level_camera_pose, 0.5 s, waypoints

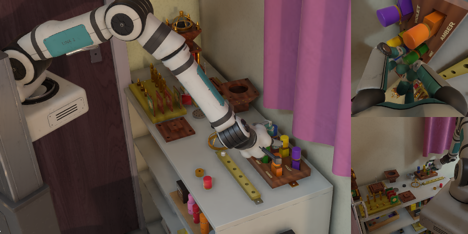R 193 1027 1352, 43 67 61, -90 22 38, 31, tips 0 -26 146, -22 7 87, -9 -14 111, -16 22 147, -39 -13 146. Base. Camera 1115, -4 55 83, 100 8 0
R548757588543567561410522538031t500500500i500500500m500500500r500500500l500500500 B500500500

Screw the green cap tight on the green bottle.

R548757588529567568404522519033i501499506m498498493
